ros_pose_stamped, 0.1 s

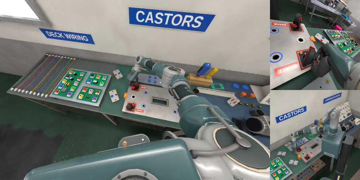R 554 -73 47, -19 -5 -98, -40 92 3, 2, tips 18 34 106, 18 57 108, 6 44 72, -10 40 64, -22 39 57. Base. Head -10 60. Camera 127 -9 717, 49 -9 -87, -17 -98 0
pose: {position: {x: 0.5538, y: -0.0734, z: 0.0471}, orientation: {x: 0.203, y: -0.974, z: 0.003, w: 0.098}}
gripper: {position: 0.0016}
thumb: {thumb_x: 0.0177, thumb_y: 0.0339, thumb_z: 0.1062}
index: {index_x: 0.0185, index_y: 0.0571, index_z: 0.1076}
middle: {middle_x: 0.0061, middle_y: 0.0439, middle_z: 0.0717}
ring: {ring_x: -0.0097, ring_y: 0.0400, ring_z: 0.0636}
little: {little_x: -0.0217, little_y: 0.0395, little_z: 0.0572}
base: {forward: 0.0000, left: 0.0000, turn_left: 0.000}
head: {pan: -0.175, tilt: 1.046}

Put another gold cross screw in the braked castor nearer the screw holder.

pose: {position: {x: 0.5532, y: -0.0728, z: 0.0457}, orientation: {x: 0.203, y: -0.974, z: 0.003, w: 0.099}}
gripper: {position: 0.0006}
thumb: {thumb_x: 0.0177, thumb_y: 0.0347, thumb_z: 0.1060}
index: {index_x: 0.0184, index_y: 0.0569, index_z: 0.1075}
middle: {middle_x: 0.0060, middle_y: 0.0439, middle_z: 0.0716}
little: {little_x: -0.0215, little_y: 0.0395, little_z: 0.0570}
base: {forward: -0.0001, left: 0.0000, turn_left: 0.000}
head: {pan: -0.173, tilt: 1.045}
